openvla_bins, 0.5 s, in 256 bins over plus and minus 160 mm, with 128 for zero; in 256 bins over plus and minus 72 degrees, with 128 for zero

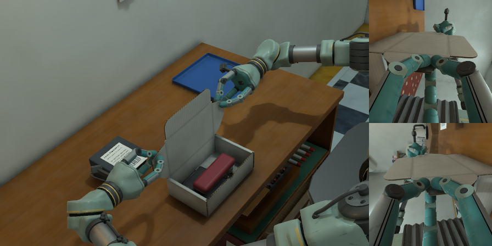R 103 -61 1293, -68 62 -39, 52 79 33, 4, tips 0 -10 147, 9 5 148, -10 6 148. L -77 89 1140, 57 -45 69, -41 -88 -24, 3, tips 0 9 147, 8 -4 148, -10 -6 147. Base. Camera 963, -9 -76 -65

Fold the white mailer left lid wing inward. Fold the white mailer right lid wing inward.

134 133 122 129 143 140 15 128 143 120 115 121 117 146 117 116 137 131 124 126 114 116 12 128 118 122 115 135 119 141 136 117 128 128 128
